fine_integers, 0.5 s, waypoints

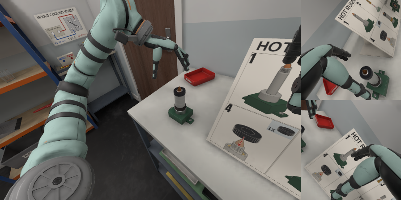R 405 18 283, 0 0 -100, 100 0 0, 81, tips 13 -10 103, 18 89 104, 3 90 105. L 490 241 204, -8 -14 -99, -68 73 -5, 81, tips 13 10 103, 18 -89 104, 3 -90 105. Base. Head 41 27. Camera 225 61 375, 50 58 -64, 62 -76 -20
40502,1762,28320,-22212,-22214,57,8060,1259,-1032,10330,1784,8897,10429,338,8961,10529,48981,24106,20429,10977,-28048,1544,8060,1269,1034,10331,1782,-8903,10426,345,-8953,10525,0,0,0,7076,4727

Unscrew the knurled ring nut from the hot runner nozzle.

40491,1769,28311,-22203,-22214,26,8060,1258,-1031,10331,1785,8896,10429,337,8960,10529,50412,21851,20021,9532,-29839,111,8060,1269,1034,10331,1782,-8903,10426,345,-8953,10525,0,2,5,7076,4727
